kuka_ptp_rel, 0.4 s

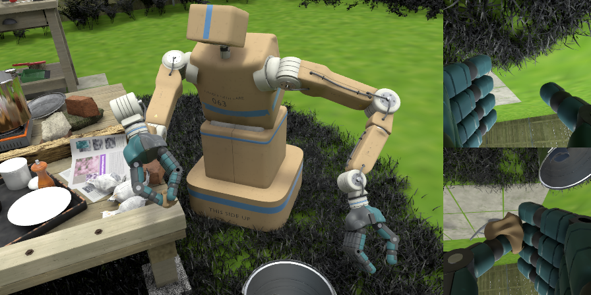R joints 87 9 83 -144 101 81, 790 69 614, 35 56 -75, -76 64 12, 3, tips 0 -17 178, 43 12 182, 14 12 182, -14 12 182, -43 12 182. L joints -8 69 108 10 -48 -12, 498 638 270, 52 44 -73, -56 82 10, 63, tips 0 46 181, 43 -43 183, 14 -43 183, -14 -43 183, -43 -43 183. Torso joints 13. Camera 1421 563 1217, -77 -38 -51, -40 91 -7

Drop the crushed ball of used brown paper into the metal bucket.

R: PTP_REL {A1 0.75, A2 -6.88, A3 -8.65, A4 3.30, A5 -9.23, A6 -14.46}
R: GRIP(0.0)
L: PTP_REL {A1 -0.02, A2 0.04, A3 0.06, A4 -0.02, A5 -0.06, A6 0.05}
L: GRIP(63.6)
